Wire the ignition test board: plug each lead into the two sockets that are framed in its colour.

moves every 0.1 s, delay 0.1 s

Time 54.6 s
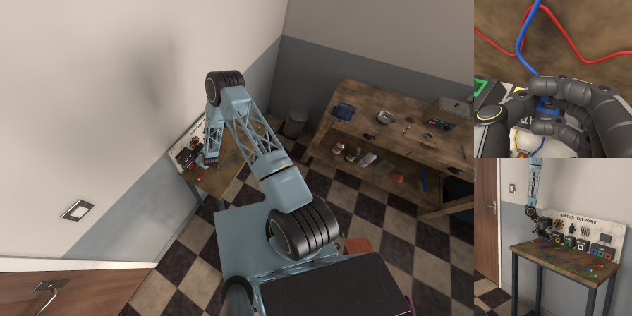C558 R437768416466582547442522421011t500470680i530482647m500504671r470482650e488599388 E487558

R497500501
R497500502
hold
R497500501
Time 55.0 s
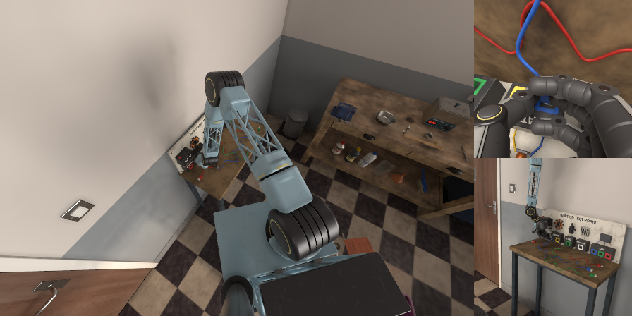C558 R436768416466582547442522421011t500470680i530482647m500504671r470482650e487599388 E487558

R497500502
R496500502
R495500502
R494500503
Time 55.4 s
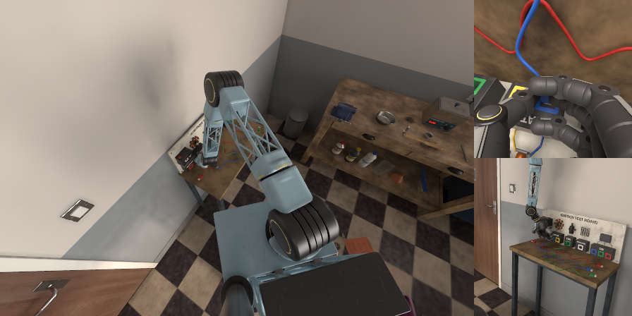C558 R435768417467582547442521421011t500470680i530482647m500504671r470482650e486599387 E487558

R494500503
R500500500
hold
R500501500
